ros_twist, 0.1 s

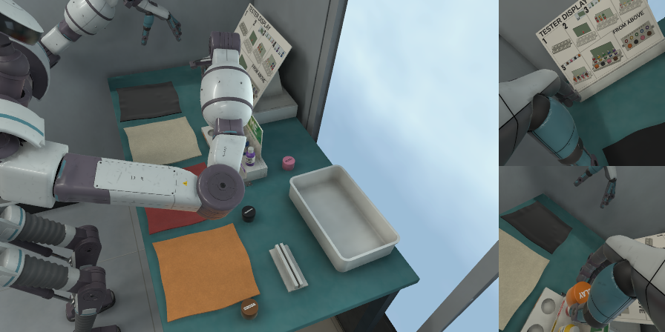R 671 152 229, 6 -1 -100, 3 100 0, 37, tips 22 28 153, 30 86 155, 6 86 155. L 584 573 239, 0 0 -100, -100 0 0, 119, tips 21 13 152, 30 -130 154, 6 -130 154. Base. Camera 347 -915 968, 29 65 -70, 93 -37 4

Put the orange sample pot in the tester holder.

right_twist: {linear: {x: -0.013, y: 0.036, z: -0.170}, angular: {x: 0.03, y: 0.02, z: 0.09}}
right_gripper: {position: 0.022}
right_thumb: {thumb_x: 0.000, thumb_y: 0.000, thumb_z: 0.000}
right_index: {index_x: 0.000, index_y: 0.000, index_z: 0.000}
right_middle: {middle_x: 0.000, middle_y: 0.000, middle_z: 0.000}
left_twist: {linear: {x: 0.000, y: 0.000, z: 0.000}, angular: {x: 0.00, y: 0.00, z: 0.00}}
left_gripper: {position: 0.119}
left_thumb: {thumb_x: 0.000, thumb_y: 0.000, thumb_z: 0.000}
left_index: {index_x: 0.000, index_y: 0.000, index_z: 0.000}
left_middle: {middle_x: 0.000, middle_y: 0.000, middle_z: 0.000}
cmd_vel: {linear: {x: 0.000, y: 0.000}, angular: {z: 0.00}}
